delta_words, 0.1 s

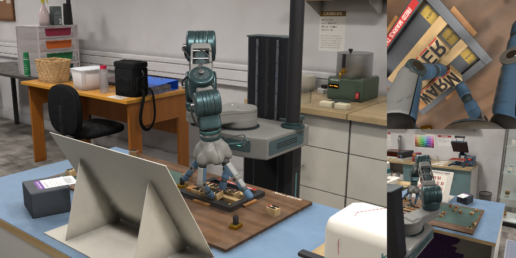R 61 530 1416, 10 99 9, -67 13 -73, 29, tips 0 -24 158, 119 0 143, 0 24 158, -119 0 142. Base. Camera 585, 0 24 97, 100 1 0

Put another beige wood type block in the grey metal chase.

R down 2 away 1 tipnear 2 tipleft 2 close 14t500503499i501500500m500497498r500500500 B500500500
